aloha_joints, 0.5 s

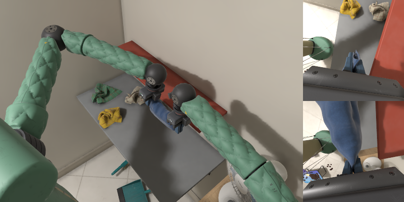R joints 92 21 -84 109 -87 95 -5, 649 98 356, 0 0 -100, 100 6 0, 6. L joints 110 58 -106 124 93 -98 -23, 635 304 357, -1 23 -97, 100 6 0, 7. Torso joints 752. Base. Camera 208 -330 1164, 39 57 -72, 82 -57 0
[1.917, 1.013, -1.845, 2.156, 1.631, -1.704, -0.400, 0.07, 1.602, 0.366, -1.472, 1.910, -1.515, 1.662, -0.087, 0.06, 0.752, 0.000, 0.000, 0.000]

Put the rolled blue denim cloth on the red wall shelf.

[1.909, 0.955, -1.826, 2.010, 1.632, -1.714, -0.487, 0.05, 1.616, 0.341, -1.463, 1.766, -1.514, 1.680, -0.206, 0.04, 0.752, 0.000, 0.000, 0.000]
